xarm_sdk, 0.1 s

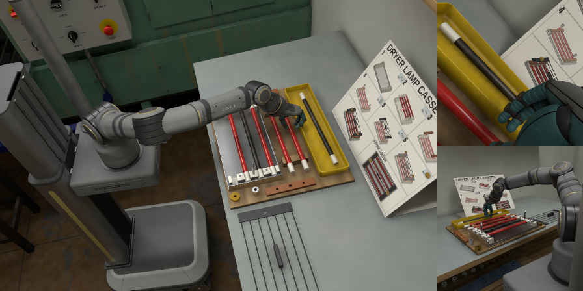R 633 -7 59, 0 0 -100, 99 10 0, 21, tips 13 23 104, 20 56 106, 5 57 106. Base. Camera 460 -816 1009, -6 63 -78, 99 -8 -13
arm.set_servo_cartesian([633.5, -7.4, 58.7, 180.0, 0.0, 95.7])
arm.set_gripper_position(223)
arm.move_thumb(12.5, 22.7, 104.5)
arm.move_index(20.1, 56.2, 105.5)
arm.move_middle(5.1, 56.5, 105.6)
base.move(0.0, 0.0, 0.0)

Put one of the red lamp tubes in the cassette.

arm.set_servo_cartesian([633.5, -7.1, 50.4, 180.0, 0.0, 95.7])
arm.set_gripper_position(217)
arm.move_index(20.1, 56.3, 105.5)
arm.move_middle(5.0, 56.3, 105.9)
base.move(0.2, -0.1, 0.0)
